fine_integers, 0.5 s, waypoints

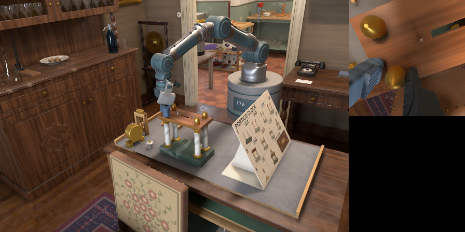R 739 -161 237, 0 0 -100, 61 79 0, 35. Base. Camera 1615 543 796, -71 -54 -45, -58 82 -6
73939,-16104,23668,-10170,-29685,13,3476,0,0,0

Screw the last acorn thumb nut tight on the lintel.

72345,-15936,23716,7377,-30517,-19,3476,6,-6,-1
